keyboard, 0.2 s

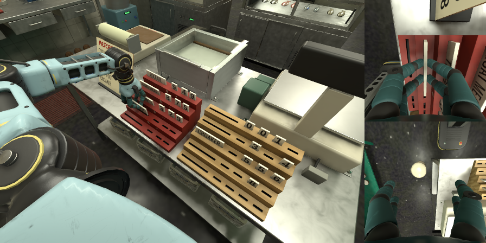R 533 260 -93, 0 100 0, -78 0 63, 112, tips 19 -66 131, 19 66 131, -19 66 131, -19 -66 131. L -205 510 530, 4 99 9, 62 -10 78, 0, tips 19 8 130, 19 -8 130, -19 -8 131, -19 8 131. Base. Head 39 50. Camera 600, 0 77 64, 100 0 0

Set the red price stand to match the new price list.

L> f6 s1 x1
